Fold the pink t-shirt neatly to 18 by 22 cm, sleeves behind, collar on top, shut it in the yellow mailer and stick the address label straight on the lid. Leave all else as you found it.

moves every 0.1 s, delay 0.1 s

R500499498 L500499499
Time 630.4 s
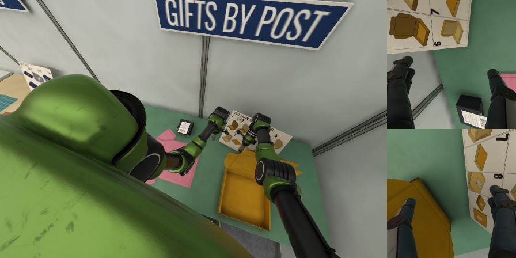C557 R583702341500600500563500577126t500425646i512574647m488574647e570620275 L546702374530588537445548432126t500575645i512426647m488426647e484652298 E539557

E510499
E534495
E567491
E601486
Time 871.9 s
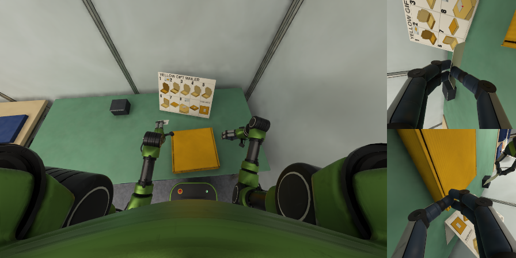C562 R547688331421560511440420508000t500495644i512504646m488505646e555656246 L450679350491542590504591459000t500506643i512493646m488493646e441654222 E500562

R488502502500496499500 L549501491
R488502502500496498500 L548502489
R488502502500496498500 L547502487498500499500
R487501502 L545502485
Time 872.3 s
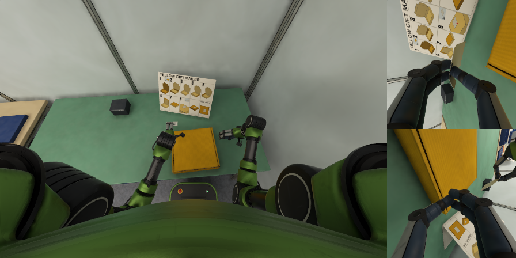C562 R543689332421561507439421505000t500495644i512504646m488505646e555656247 L465680347490543590504590457000t500506643i512493646m488493646e437654226 E500562

R487501502500497499500 L544502482
R488502502500497499500 L542502479t500494497i500507497
R488502502500496499500 L541502476499500500500i500506497
R488502502500496499500 L540502473
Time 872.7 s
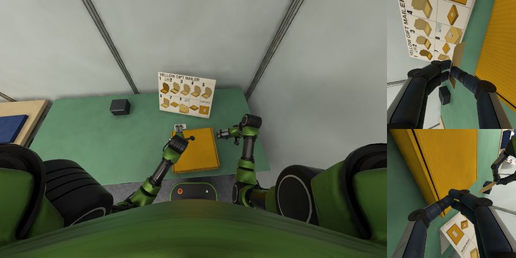C562 R539689333422562505438422503000t500495644i512504646m488505646e555656247 L479680342490544589505590456000t500506643i512493646m488493646e435655230 E500562

R488502502500496499500t500501500 L540502470
R488502502500497499500 L539503467499500500500
R488501502500497499500 L538503465498500499500
R489501502500497499500 L536503463
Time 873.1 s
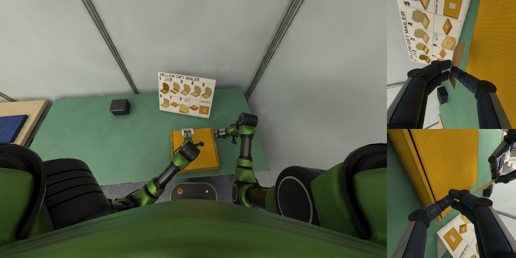C562 R536690334423563501437423501000t500496644i512504646m488505646e555656249 L491681333490545589505589455000t500506643i512493646m488493646e434655233 E500562

R491501502500497499500 L533503463t500492496i500507496m500509496
R492501501 L529502466t500491496i500509496m500510496
R494501501 L524502471499500500500t500490496
R495500500500499499500 L518501478m500510495
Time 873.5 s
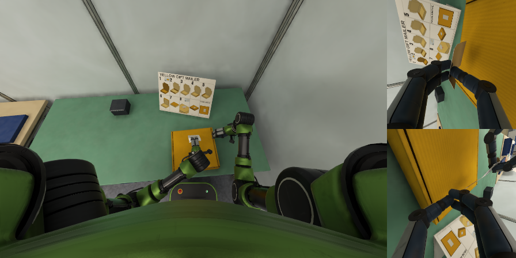C562 R533691335423564499436423499000t500496644i512504646m488505646e555656250 L501682322490546588505589454000t500505643i512493645m488493646e433655236 E500562

L512501484t500495498i500506498m500507497
hold
L503500495i500506497
hold
